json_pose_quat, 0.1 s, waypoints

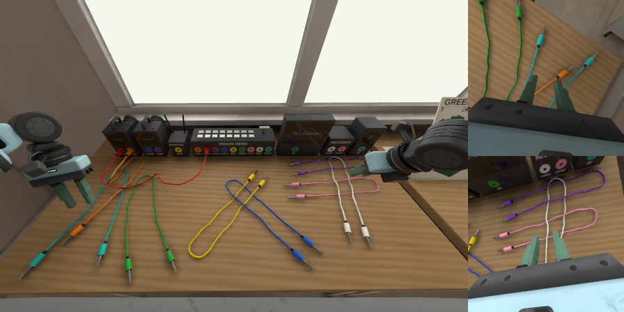R 489 -384 126, 42 1 -91, 1 -100 -1, 27. L 409 432 100, -40 -13 -91, -30 95 0, 34. Base. Head 0 46. Camera 190 0 505, 70 0 -72, 0 -100 0
{"right": {"position": [0.489, -0.384, 0.126], "rotation": [0.005, -0.977, -0.005, -0.215], "gripper": 0.027}, "left": {"position": [0.409, 0.432, 0.100], "rotation": [0.211, 0.150, -0.965, 0.035], "gripper": 0.034}, "base": [0.000, 0.000, 0.000], "head": [0.000, 0.798]}

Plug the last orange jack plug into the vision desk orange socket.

{"right": {"position": [0.490, -0.384, 0.127]}, "left": {"position": [0.387, 0.461, 0.088], "rotation": [0.214, 0.023, -0.977, 0.007]}, "base": [0.000, -0.001, 0.000], "head": [0.000, 0.786]}
